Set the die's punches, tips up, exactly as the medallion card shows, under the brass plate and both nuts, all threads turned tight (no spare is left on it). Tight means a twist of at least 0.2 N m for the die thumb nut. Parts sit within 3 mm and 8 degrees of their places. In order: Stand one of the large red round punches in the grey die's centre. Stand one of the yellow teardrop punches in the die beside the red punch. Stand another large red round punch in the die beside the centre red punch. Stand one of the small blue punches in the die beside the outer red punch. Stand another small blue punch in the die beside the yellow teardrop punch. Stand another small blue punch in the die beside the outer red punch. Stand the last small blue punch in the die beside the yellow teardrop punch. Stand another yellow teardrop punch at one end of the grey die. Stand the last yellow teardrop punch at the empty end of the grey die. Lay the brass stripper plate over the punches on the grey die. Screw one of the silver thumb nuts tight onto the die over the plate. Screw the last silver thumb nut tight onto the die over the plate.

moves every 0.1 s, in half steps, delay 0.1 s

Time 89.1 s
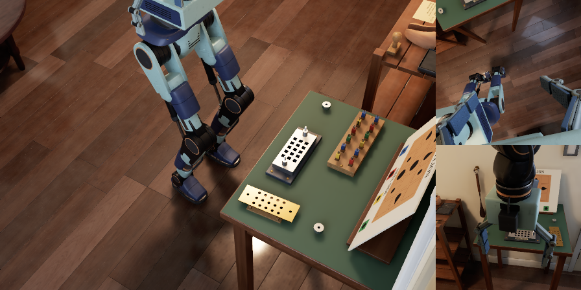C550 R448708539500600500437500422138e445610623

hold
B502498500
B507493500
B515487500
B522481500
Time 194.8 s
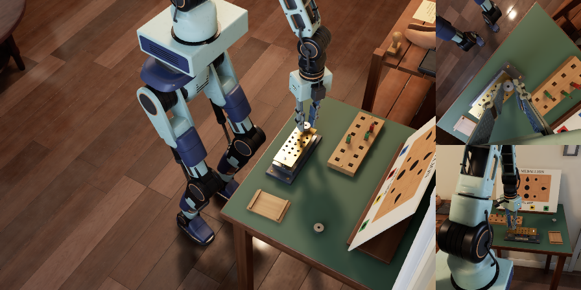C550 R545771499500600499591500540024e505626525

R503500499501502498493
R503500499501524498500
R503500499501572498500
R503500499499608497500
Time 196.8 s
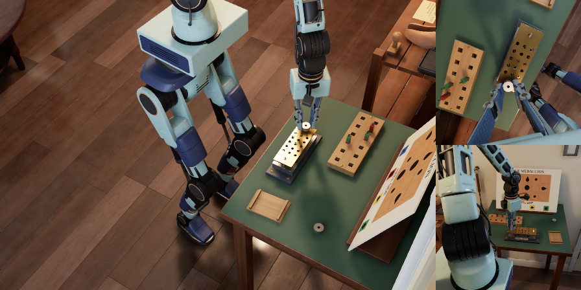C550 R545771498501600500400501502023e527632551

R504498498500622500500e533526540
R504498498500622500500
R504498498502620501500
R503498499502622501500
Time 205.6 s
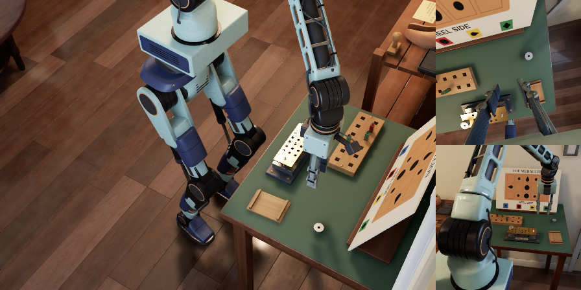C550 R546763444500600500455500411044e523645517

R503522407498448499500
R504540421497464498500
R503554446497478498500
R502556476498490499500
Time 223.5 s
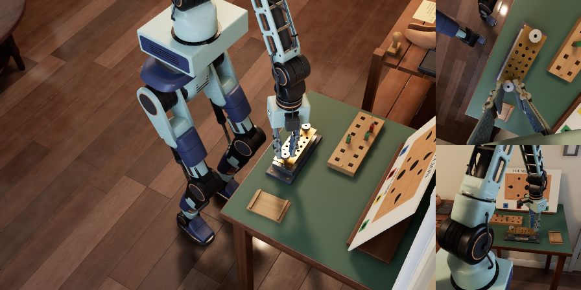C550 R529770473499600498599501515024e499629517

hold
R500506500
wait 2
R497506501
R500506500
R499506497500500500500
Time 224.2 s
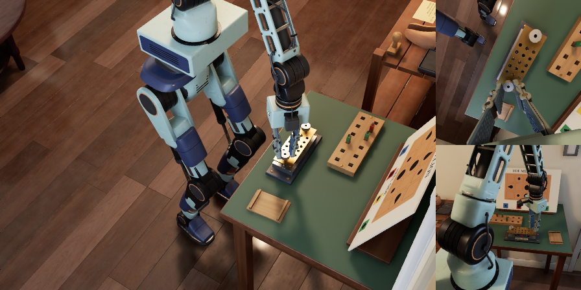C550 R529770473500600498599500516024e499628517

R500506496
R499506495
R498506492
R499506490
R497506489
R495506485
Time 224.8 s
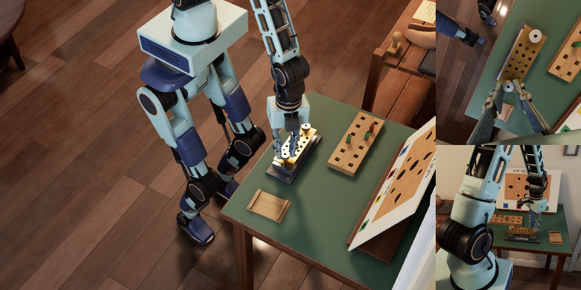C550 R529770473500600499599500516024e498629516

R494506483
R493504484
R493502492
R494498494
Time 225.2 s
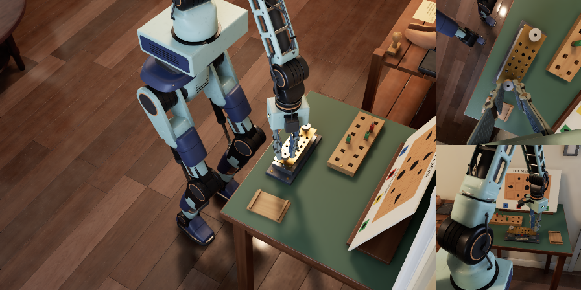C550 R529770472501600499599499516023e498629516

R497498498
R498500499
R498504499
R497506498
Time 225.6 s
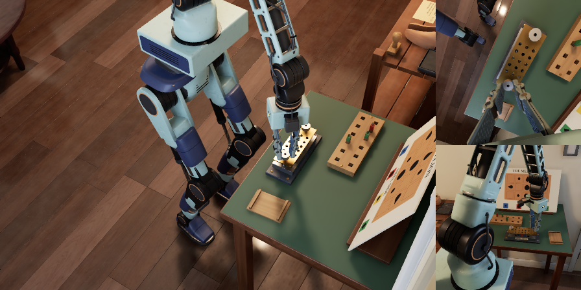C550 R529770472500600498599500516023e498629516

R497508498
R498508499
hold
R499508502
hold
R499506502
R497506501
hold
R495506501
R494508503
R492508502
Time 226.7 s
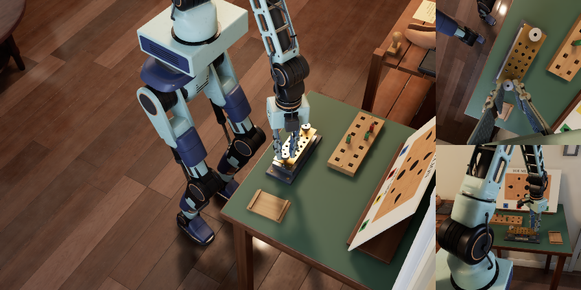C550 R529770472501600498599500516023e498629517

R491506504
R489506507
R488508509
R487508511
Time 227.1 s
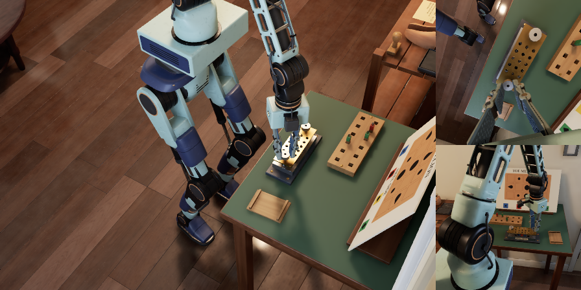C550 R529770472501600497599500516023e498628517

hold
R490508510
R492508507
R494508506
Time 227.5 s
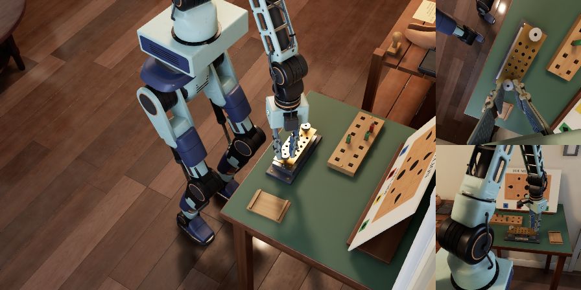C550 R529770472501600496599499516023e498628517

R498508503
R499508502
R500508500
R500508500502498501500
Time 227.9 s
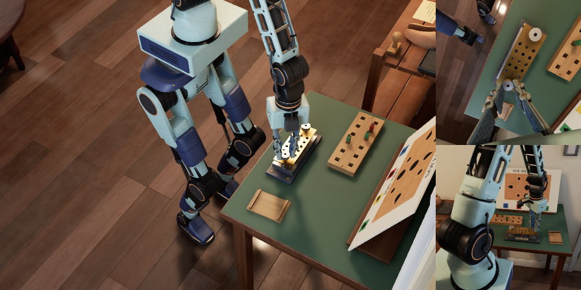C550 R529770472501600497599500516023e498629517

hold
hold
R502506501
R503506502
R504506500
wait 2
R505508499
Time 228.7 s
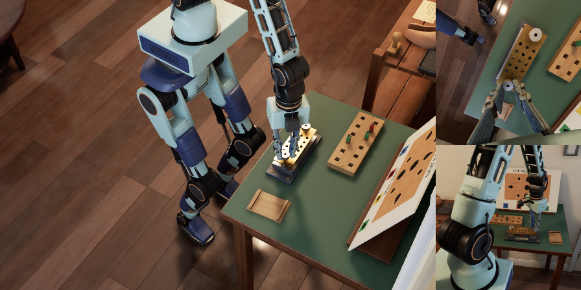C550 R529770472500600498599500516023e498629516

R505512499
R505514499
R501502498
R503502499
hold
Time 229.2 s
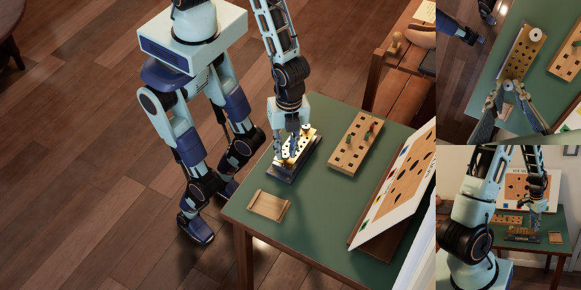C550 R529770472500600498599500517023e498629516

hold
hold
hold
R504502500500508500500
R507502500498550499500
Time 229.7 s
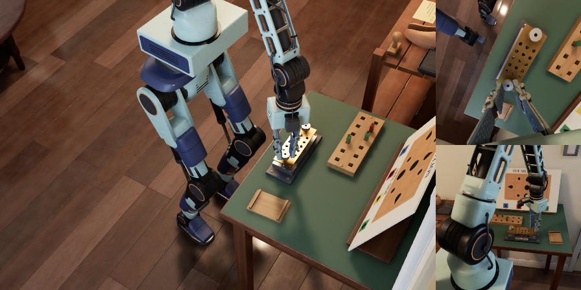C550 R529770472500600498599500516023e498629516

R507502500499594497500
R507502500500616496500
R509500501499620495500
R510500499498622496500e540504527
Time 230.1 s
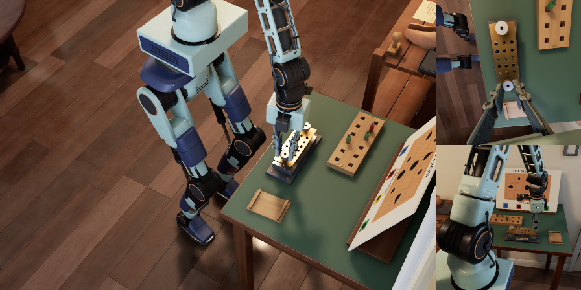C550 R528770472499600499586500450023e502629519

R513500498498620496500e541506528
R513500498499622495500e538506526
R514500496497622494500
R512500495496620495500
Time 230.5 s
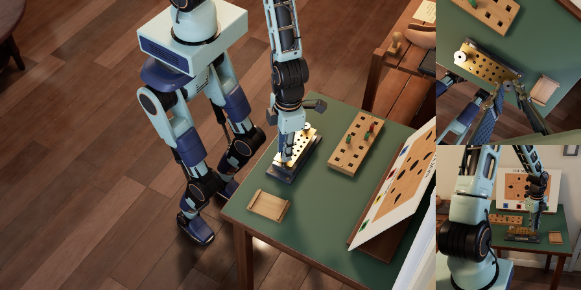C550 R528770472499600499515499401023e511630524

R513500494496620495500
R511500493496622495500
R512500491496620495500
R510500490498620496500e541518526
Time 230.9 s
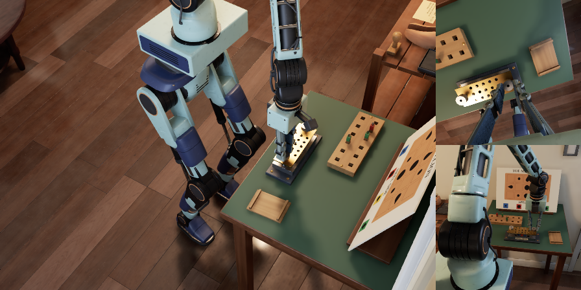C550 R528770473499600499432499427023e518632529

R509500489498620496500e541522528
R508500491496620495500e538520526
R506500490495622497500
R503500490497622498500
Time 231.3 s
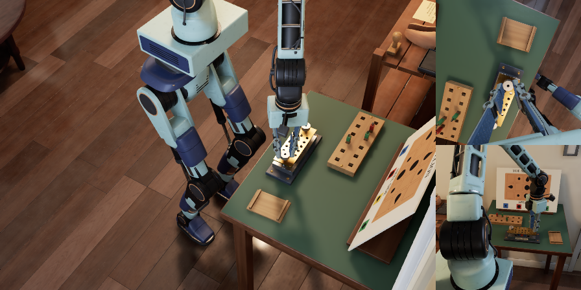C550 R528770473500600499400500507023e526637534

R502500492497622498500
R502500492497622498500
R501500494497620498500e534530524
R500500496497622498500
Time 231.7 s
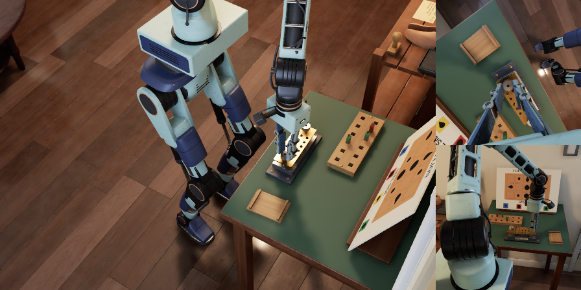C550 R528770472500600499443501582023e533642539

R499500497497622498500e532534525
R498500499498622499500
R499500502498612499500
R499500502498570499500
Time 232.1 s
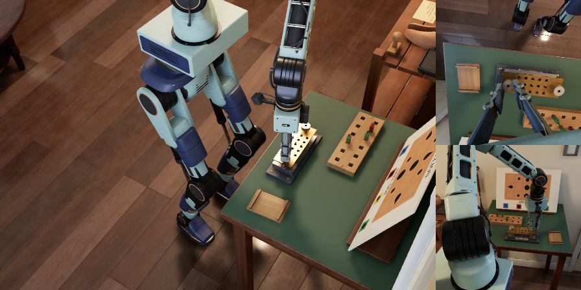C550 R528770472500600498538502593023e541650545

R499500502500524500500
hold
hold
R499500502500500500510
hold
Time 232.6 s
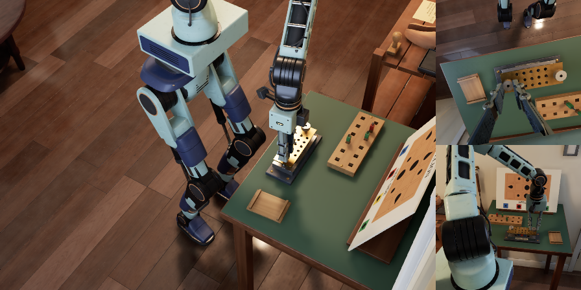C550 R528770472500600497548502588023e542651545

hold
hold
R502500501502472501500e500500500
R502500501501426503500
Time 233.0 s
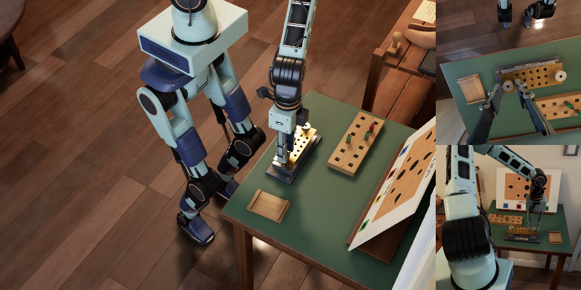C550 R528770472500600497548502588033e542651546

R500502500499394502500
R501500498499382502500
R500500500499380502500e473470480
R501500498499380502500
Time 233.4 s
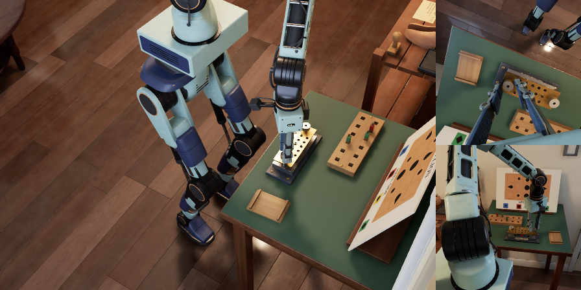C550 R528770472500600498481502598033e537646543

R500502500499382502500
R501500498499384502500
R500500500499382502500e466476478
R500500500501380503500
